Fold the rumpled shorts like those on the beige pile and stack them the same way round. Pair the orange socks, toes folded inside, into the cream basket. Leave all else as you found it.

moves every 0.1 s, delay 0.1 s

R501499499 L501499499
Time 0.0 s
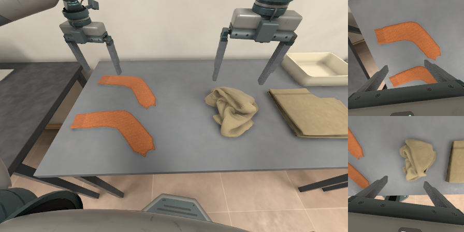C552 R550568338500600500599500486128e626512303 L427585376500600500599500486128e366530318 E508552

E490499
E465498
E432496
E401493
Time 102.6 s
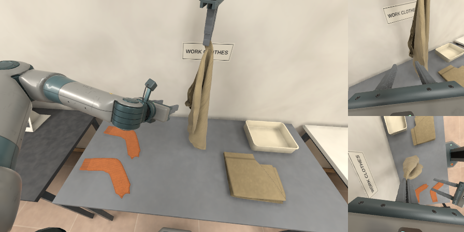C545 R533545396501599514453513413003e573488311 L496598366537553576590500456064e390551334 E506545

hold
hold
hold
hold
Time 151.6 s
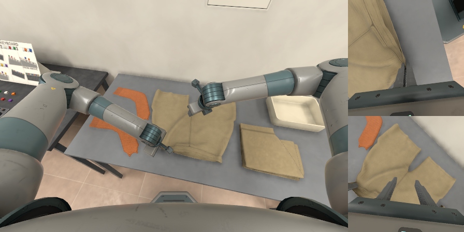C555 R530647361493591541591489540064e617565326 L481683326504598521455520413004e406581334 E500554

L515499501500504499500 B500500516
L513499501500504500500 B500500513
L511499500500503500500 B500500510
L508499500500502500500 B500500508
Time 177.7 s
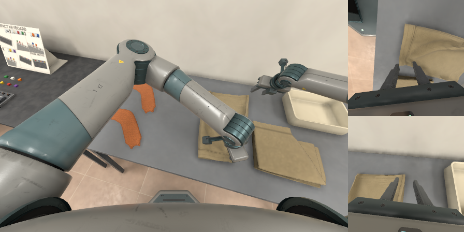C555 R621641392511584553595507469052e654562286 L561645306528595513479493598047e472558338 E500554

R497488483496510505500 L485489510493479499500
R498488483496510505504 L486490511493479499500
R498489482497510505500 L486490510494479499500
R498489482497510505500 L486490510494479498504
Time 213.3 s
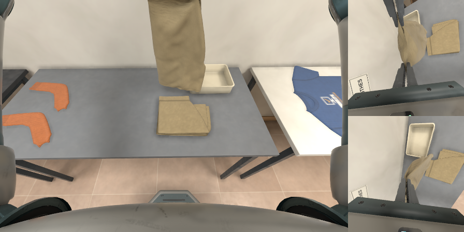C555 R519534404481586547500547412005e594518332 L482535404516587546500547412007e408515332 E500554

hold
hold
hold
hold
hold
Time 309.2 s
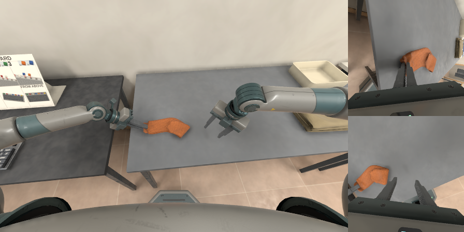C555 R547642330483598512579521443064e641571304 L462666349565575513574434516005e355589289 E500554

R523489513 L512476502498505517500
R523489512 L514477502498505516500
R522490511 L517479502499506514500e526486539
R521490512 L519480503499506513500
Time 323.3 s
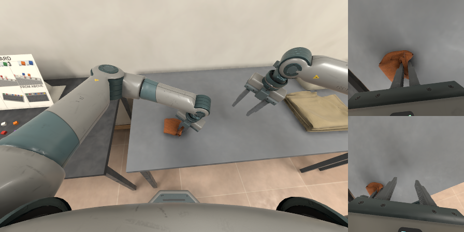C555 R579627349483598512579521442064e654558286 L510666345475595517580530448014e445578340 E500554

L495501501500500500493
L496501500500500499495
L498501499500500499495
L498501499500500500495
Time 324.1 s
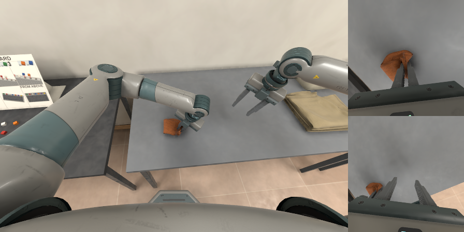C555 R579627349483598512579521443064e654558286 L509666346475595517580531448010e444578340 E500554

L495486503500499501500
L494482504
L494477507500499500500
L494474510501499499500
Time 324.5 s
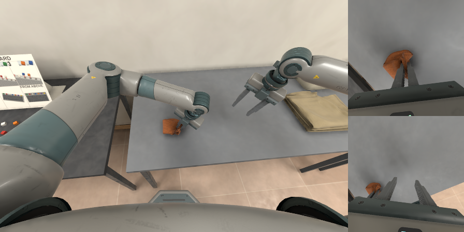C555 R579627349483598512579521442064e654558286 L507662347474595517580531448010e443575341 E500554

L493471512502499499500e491480504
L492468514503499499500e491478504
L493467515503499499500e491476504
L493466516502499499500
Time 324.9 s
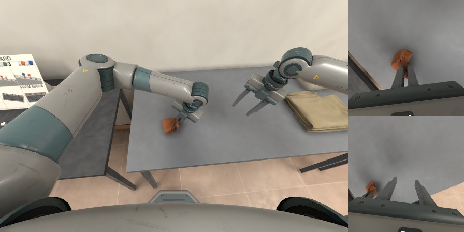C555 R579627349483598512579521442064e655558286 L505653351475595518581531450010e440569342 E500554

L493468516502499499500
L493468518502499499500
L494470520503498499500
L494472523503498499500
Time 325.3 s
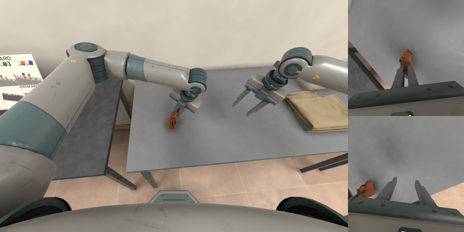C555 R579627349483598512579521442064e654558286 L503642357476595520582531452010e436561343 E500554

L496474525503498499500
L497475527503498499500
L497476527503498499500
L497475528503498499500
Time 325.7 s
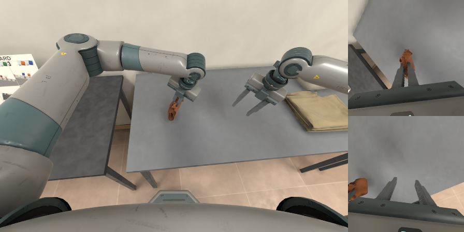C555 R579627349483598512579521442064e655558286 L502633365477595522584531455010e434556344 E500554

L496475528503498499500e499484501
L496477526503498499500e499486500
L497483518e501489500
L498491509502499499500
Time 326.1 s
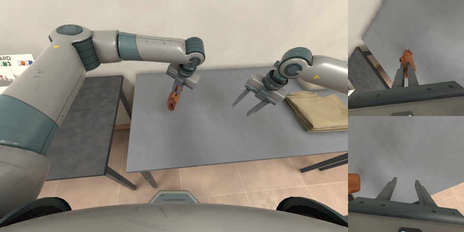C555 R579627349483598512579521442064e655558286 L501624375478594525585531458010e433550344 E500554

L499497502
hold
L499499499
hold
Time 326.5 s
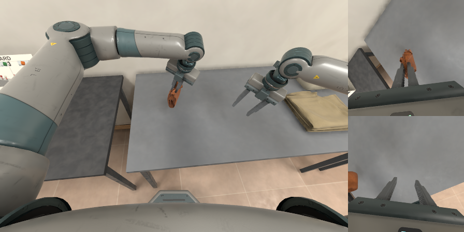C555 R579627349483598512579521442064e655558286 L501623378478594526586531459010e433549344 E500554

hold
hold
hold
hold
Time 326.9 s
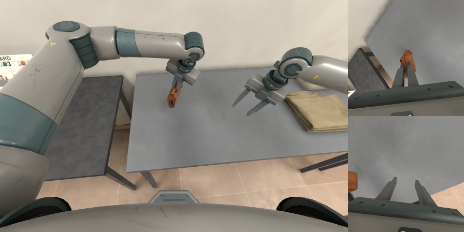C555 R579627349483598512579521442064e655558286 L501623378478594526586531459010e433549344 E500554

hold
hold
hold
hold
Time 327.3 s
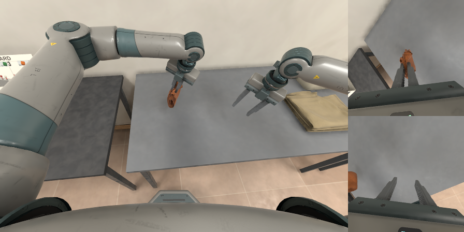C555 R579627349483598512579521442064e655558286 L501623378478594526586531459010e433549344 E500554

hold
hold
hold
hold
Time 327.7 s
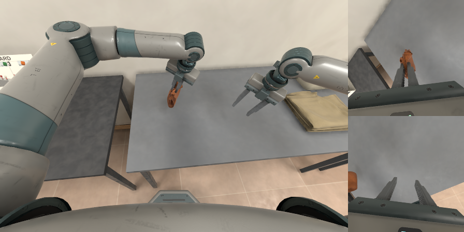C555 R579627349483598512579521442064e655558286 L501623378478594526586531459010e433549344 E500554

hold
hold
hold
hold
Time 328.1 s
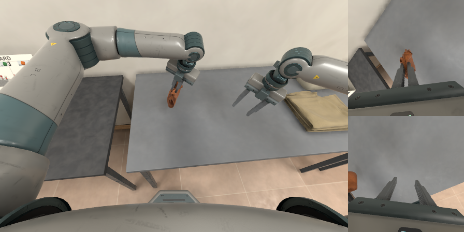C555 R579627349483598512579521442064e655558286 L501623378478594526586531459010e433549344 E500554

hold
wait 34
L487497510500497500500
L475494522500493500500
L465492531501491500500
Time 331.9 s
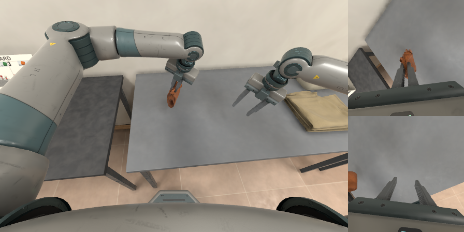C555 R579627349483598512579521442064e654558286 L499622380478594525586531460010e432549344 E500554

L463492533501490500500
L463493534502490500500
L464492534502490500500
L464492534502491500500e489495498
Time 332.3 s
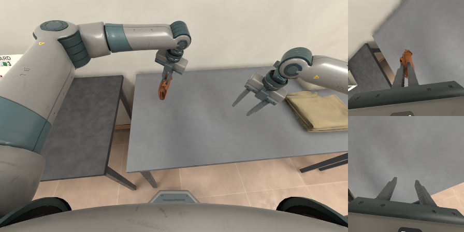C555 R579627349483598512579521442064e655558286 L487620391475594523590531471010e426548343 E500554

L463492533502491500500
L463492533502490500500
L463493533502490500500
L463492534501490500500
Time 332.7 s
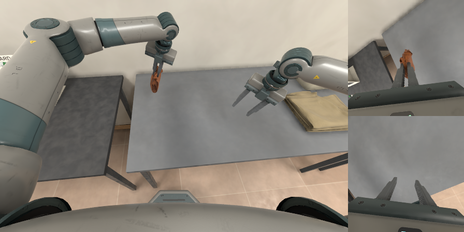C555 R579627349483598512579521442064e655558285 L475618403473594521593531481010e422547342 E500554

L465493532501491500500
L475495522501493500500
L487497510
hold
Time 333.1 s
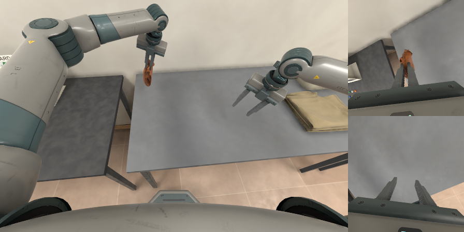C555 R579627349483598512579521442064e655558285 L465616413471594519595531491010e422547342 E500554

hold
hold
hold
hold
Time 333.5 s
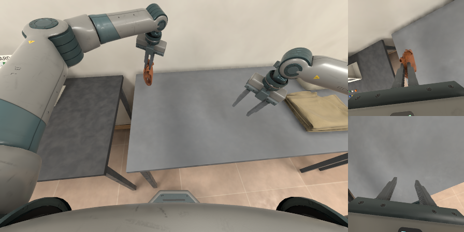C555 R579627349483598512579521442064e655558285 L464616414471594519595531491010e421547342 E500554

hold
hold
B500499500
B501496500
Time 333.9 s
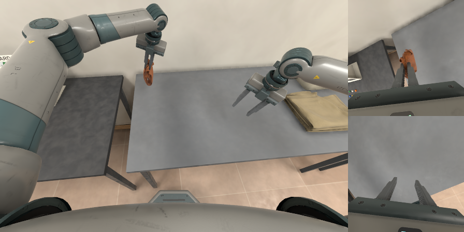C555 R579627349483598512579521442064e655558285 L464616414471594519595531491010e422547342 E500554

B502492499
L500499499 B503487498
B504482498
B505478498
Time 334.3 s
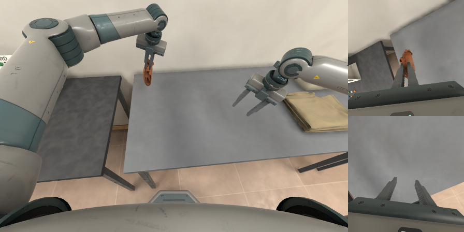C555 R579627349483598512579521442064e655558285 L465616414471594519595531491010e421547342 E500554

B506474497
B507470496
B508466496
B509462496
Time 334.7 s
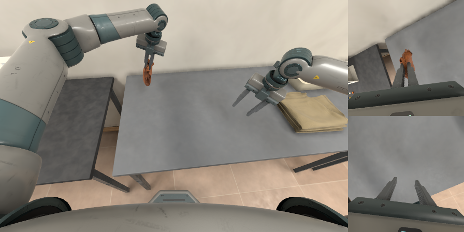C555 R579627349483598512579521442064e653558285 L465616414471594519595531491010e420547342 E500554

B510458496
B511455495
B511451494
B512448494
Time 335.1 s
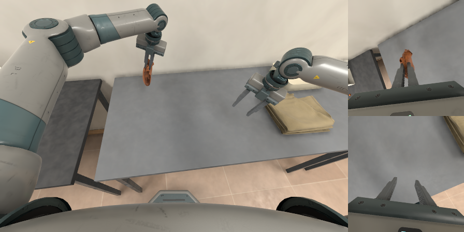C555 R579627349483598512579521442064e652558285 L464616414471594519595531491010e419547341 E500554

B513445494
B513443494
B513440493
B514438493
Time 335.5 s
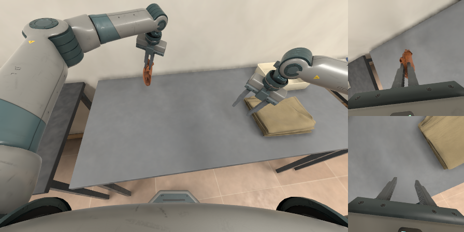C555 R579627349483598512579521442064e652558285 L464616414471594519595531491010e418547341 E500554

B515436493
B516434493
B516432492
B516431492
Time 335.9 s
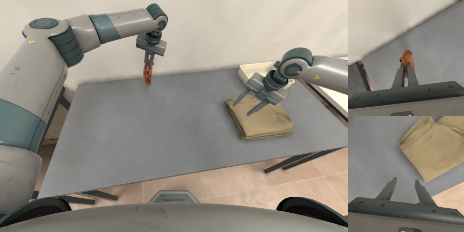C555 R579627349483598512579521442064e651558285 L464616414471594519595531491010e418547341 E500554

B516430492
B516429492
B516429492
B516429492
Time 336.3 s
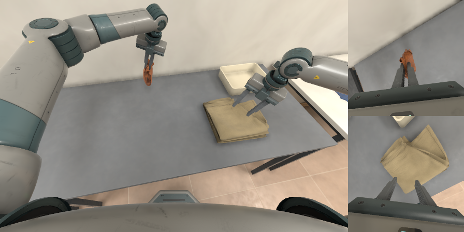C555 R579627349483598512579521442064e651558285 L464616414471594519595531491010e417547341 E500554

B516429492
B516429492
B516430492
B516431493
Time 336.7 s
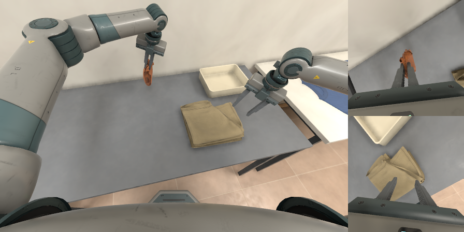C555 R579627349483598512579521442064e651558285 L464616414471594519595531491010e417547341 E500554

B516433493
B515434493
B515436492
B514437493
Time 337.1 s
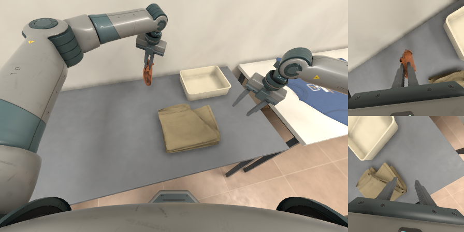C555 R579627349483598512579521442064e651558285 L464616414471594519595531491010e417547341 E500554

B514440493
B513442494
B513445494
B512448494
